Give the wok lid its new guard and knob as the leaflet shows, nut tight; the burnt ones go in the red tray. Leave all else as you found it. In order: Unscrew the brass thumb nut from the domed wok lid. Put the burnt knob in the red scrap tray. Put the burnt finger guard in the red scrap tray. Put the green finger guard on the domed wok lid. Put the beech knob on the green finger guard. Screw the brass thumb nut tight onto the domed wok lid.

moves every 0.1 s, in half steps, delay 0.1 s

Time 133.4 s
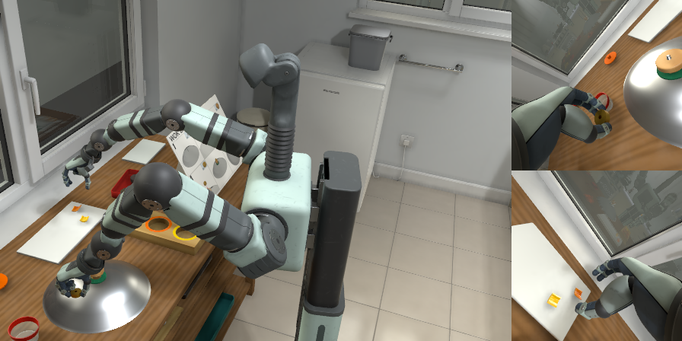C531 R373743620501600501403500525054t513506604i520572605m505572605r492533556e460664596 L407741497500600500599500487020t513478603i521446606m505445605r491464547e467639464

R537498455501476509500t500492500i500509500m500509500
R549498440502470513500t500490500i500510500m500511500
R556498433500466514500t500491500i500508500
R557498432499464513500t500495500
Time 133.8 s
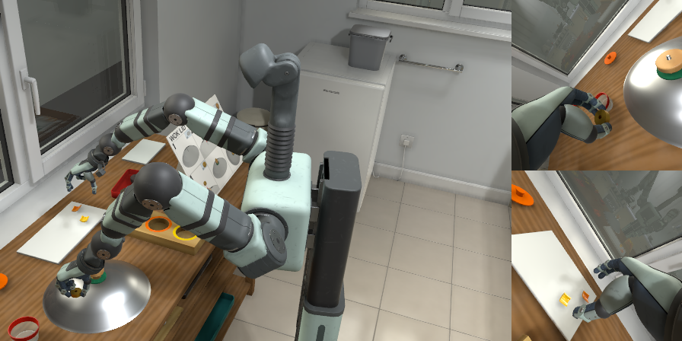C531 R380744612494600501401494510071t513498604i520581605m505581605r492533556e462657591 L407741497500600500599500487020t513478603i521446606m505445605r491464547e467639464

R555500436499464513500m500502500
R554502437499466513500
R555502436496466512500
R555500436496466512500 L502498503
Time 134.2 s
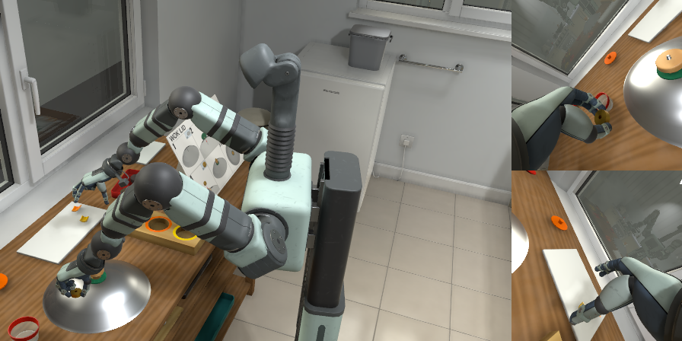C531 R392744596483599498403483481080t513493604i520586605m505585605r492533556e467649586 L407741497500600500599500487020t513478603i521446606m505445605r491464547e467639465

R555500436495464513500 L502500518500498500500
R554500437493464512500 L503500539500494500500
R555502438492464510500 L501502569500488500500
R553504439492464510500 L503504593498484501500
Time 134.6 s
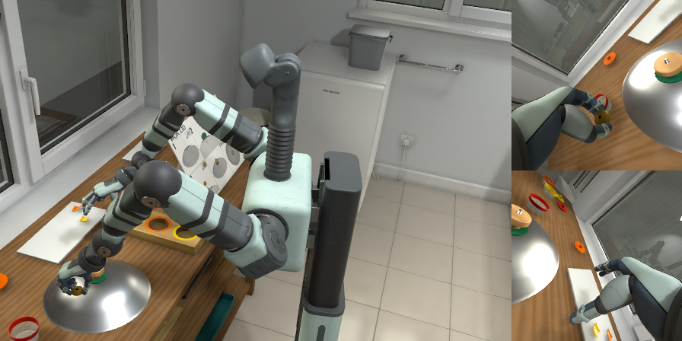C531 R402744583477597491412475461080t513493604i520586605m505586605r492533556e468648586 L407742501500600500599500489020t513478603i521446606m505445605r491464547e466639468

R553510439491466511500 L505506606498482501500
R551516441491466511500 L503506607501482502500
R548526443491464511500 L502514603501482502500
R545538445491464508500 L503522593500484500500
